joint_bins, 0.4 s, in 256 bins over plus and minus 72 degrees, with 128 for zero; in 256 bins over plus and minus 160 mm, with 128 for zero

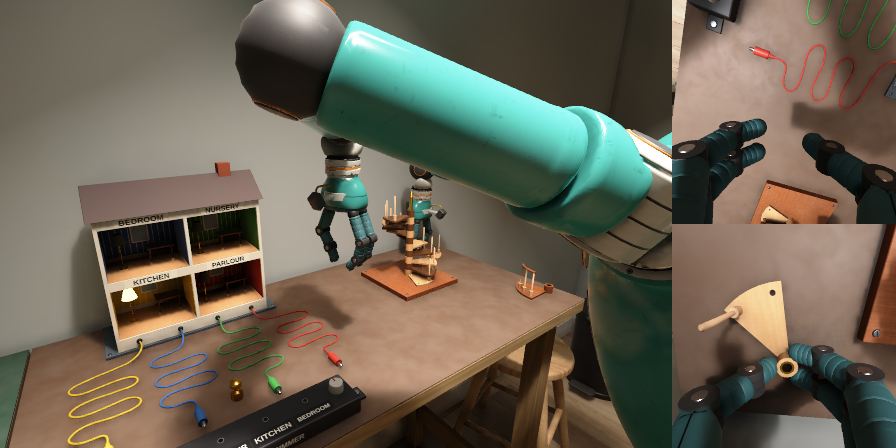R joints 105 29 -68 39 82 -87 -67, 673 -110 801, 0 1 -100, -17 99 1, 8, tips 0 -13 145, 12 12 146, -12 12 146. L joints 145 91 -116 116 -70 78 63, 449 301 937, 0 0 -100, 96 29 0, 30, tips 0 24 145, 12 -23 146, -12 -23 146. Torso joints 391. Base. Camera -67 642 1183, 81 -51 -29, -54 -84 -2

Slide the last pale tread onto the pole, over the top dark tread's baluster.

130 130 129 132 128 124 130 0 128 128 128 128 128 128 128 128 128 128 128 128 128 128 128 128 61 128 128 128 128 128 128 128 128 128 128 128 128 128
